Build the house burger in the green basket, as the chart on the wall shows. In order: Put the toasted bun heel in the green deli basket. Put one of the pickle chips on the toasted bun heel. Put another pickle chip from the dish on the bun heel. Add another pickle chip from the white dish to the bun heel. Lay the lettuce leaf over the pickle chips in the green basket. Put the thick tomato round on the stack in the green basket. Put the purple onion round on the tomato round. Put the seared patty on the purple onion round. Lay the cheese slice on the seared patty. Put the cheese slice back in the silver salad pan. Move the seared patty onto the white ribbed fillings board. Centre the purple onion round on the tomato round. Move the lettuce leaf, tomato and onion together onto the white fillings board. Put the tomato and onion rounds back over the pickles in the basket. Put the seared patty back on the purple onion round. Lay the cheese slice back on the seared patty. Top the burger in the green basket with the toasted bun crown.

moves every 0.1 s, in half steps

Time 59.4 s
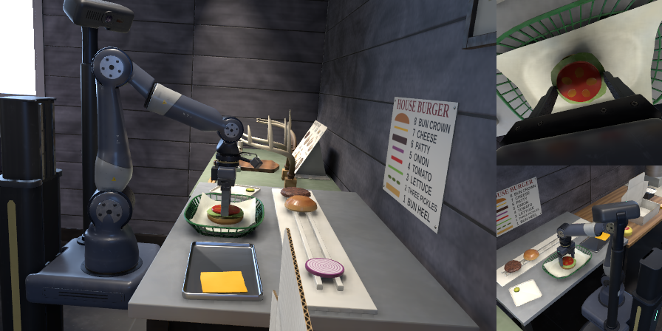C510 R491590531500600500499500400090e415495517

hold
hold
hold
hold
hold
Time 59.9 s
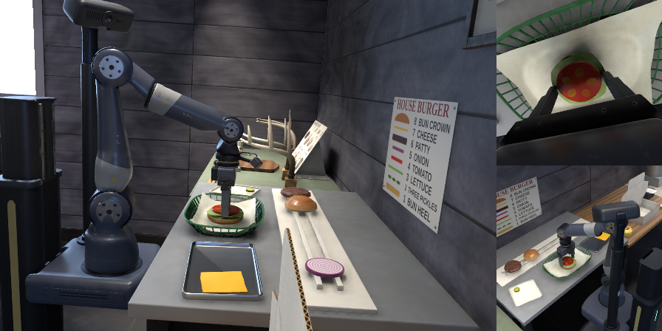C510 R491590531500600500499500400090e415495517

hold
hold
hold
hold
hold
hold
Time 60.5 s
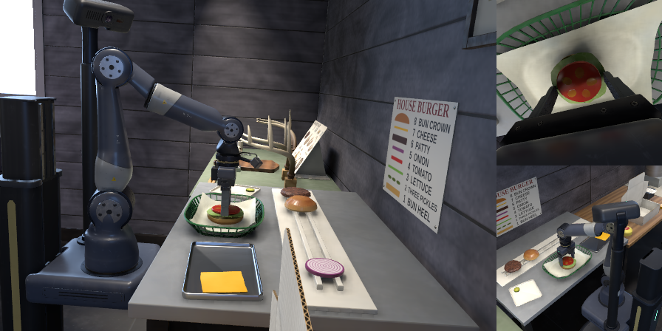C510 R491590531500600500499500400090e415495517

R500478496
R506458487500500500505
R523456463
R542466437
R552478420
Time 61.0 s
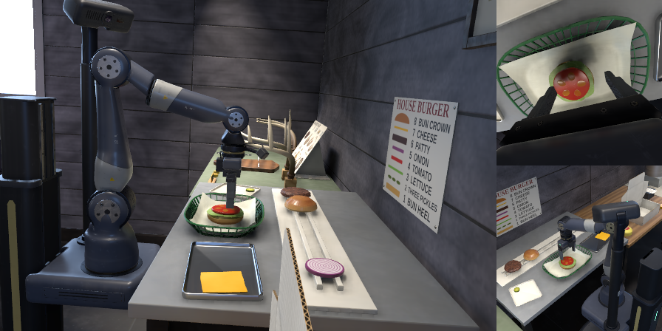C510 R496581524500600500499500400095e416495517

R556490414
R556496414
R554498413
R555500412
R556500414
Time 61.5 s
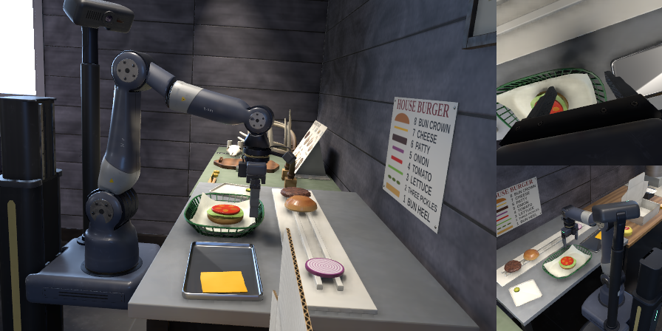C510 R512580500500600501499501400095e432497514

R557500413
R556500414
R557500413
R555500412
R554500413
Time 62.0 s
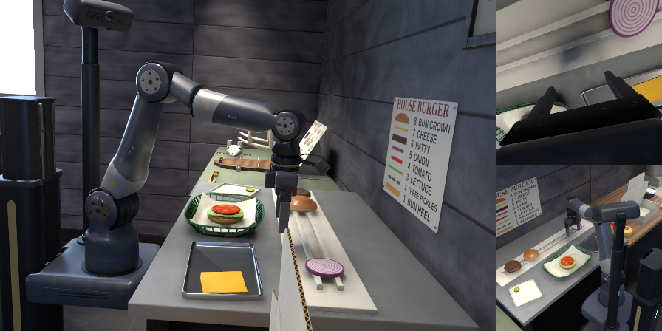C510 R528580476500600501499501400095e450503504

R555500416
R556500414
R554500418
R545500427
R537500441499502502500
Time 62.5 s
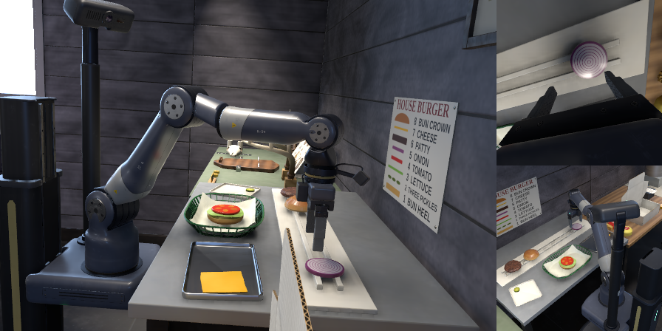C510 R543580454500600501499501400095e467516491

R525500459
R515504476498500499500
R506504490
R502504497
hold
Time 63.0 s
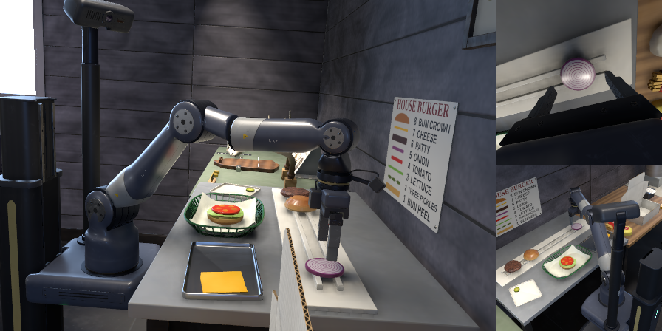C510 R548581447500600500499500400095e472522487

hold
hold
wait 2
R496498502
hold
R496498502
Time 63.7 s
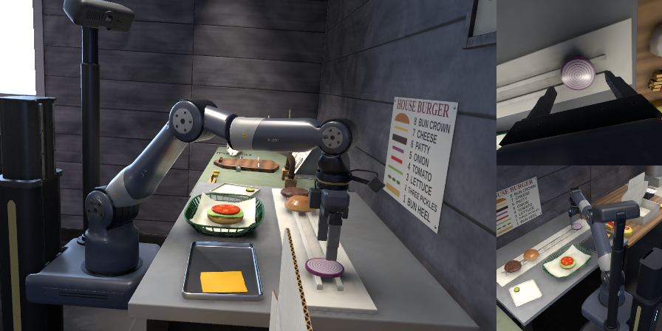C510 R547581448500600500499500400095e472522487

hold
hold
R499518502
R500534504
R500538504
R499532502
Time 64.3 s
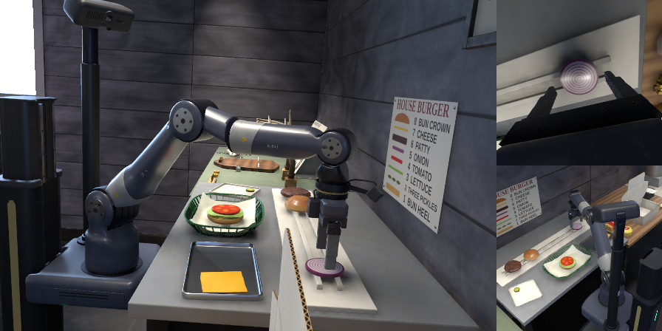C510 R547587448500600500499500400095e472522487

R497524501
R497516501
R500510500
R500506500
hold
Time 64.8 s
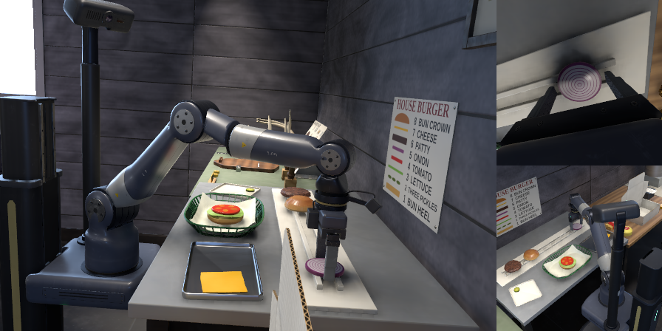C510 R548592448500600500499500400095e472522487

hold
R497498501500500500476
hold
hold
hold
hold
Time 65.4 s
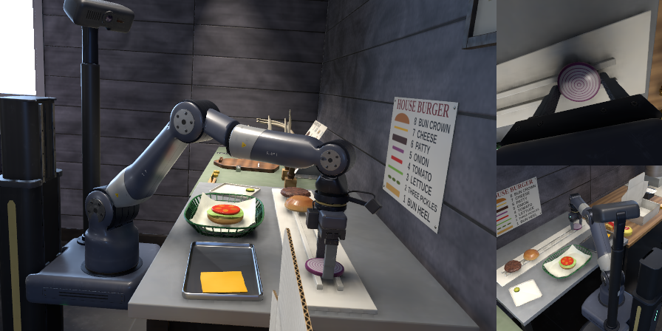C510 R547592448500600500499500400079e472522487

hold
hold
hold
R497480501
R495462504
R481452526
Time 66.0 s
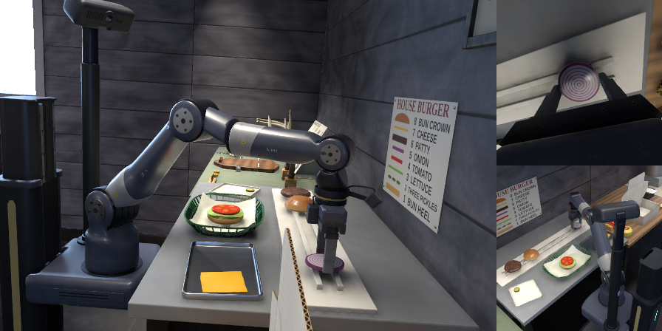C510 R547588449500600500499500400075e472522487

R466454552
R451464571
R443482584
R441492588
R441496588
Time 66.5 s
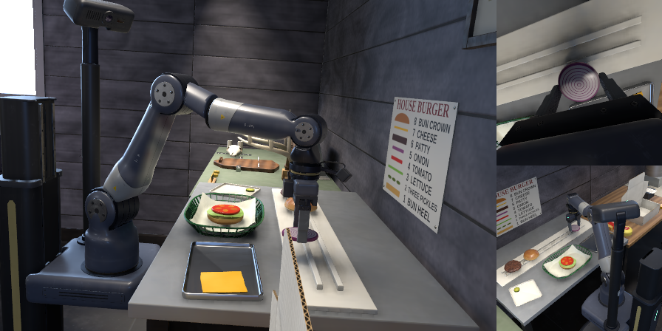C510 R534581468500600499498499400075e456507500

R441498588
R440500590
R439500587
R442498586
R441498588
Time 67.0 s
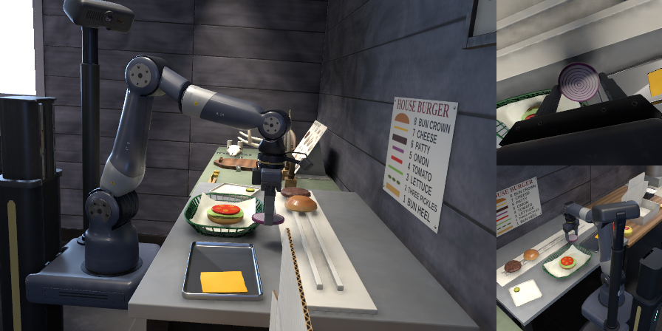C510 R518581493500600499498499400075e438498511

R442500586
R442500586
R441498588
R441500588
R443502587
